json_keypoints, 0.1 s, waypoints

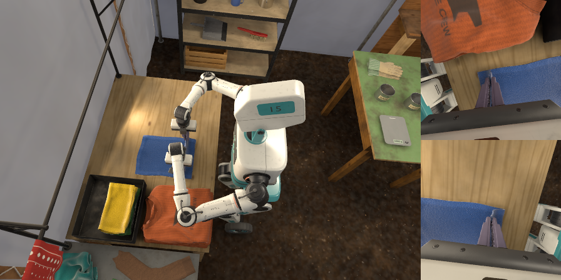R 391 -143 881, -7 1 -100, -100 3 7, 5. L 395 52 881, -7 1 -100, 99 -8 -7, 5. Base. Camera 291 587 2304, -2 -46 -89, -100 -6 6
{"right": {"points": [399.3, -144.1, 1000.5, 403.4, -143.8, 880.0, 378.6, -143.0, 881.7]}, "left": {"points": [403.7, 51.4, 1000.3, 407.1, 51.2, 879.7, 382.4, 53.2, 881.5]}, "base": [0.0, 0.0, 0.000]}

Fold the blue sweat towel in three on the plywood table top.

{"right": {"points": [397.4, -144.2, 1000.5, 402.3, -144.2, 880.0, 377.8, -143.4, 881.5]}, "left": {"points": [401.5, 51.4, 1000.7, 406.2, 51.5, 880.2, 382.0, 53.4, 881.7]}, "base": [36.0, 0.0, 0.000]}
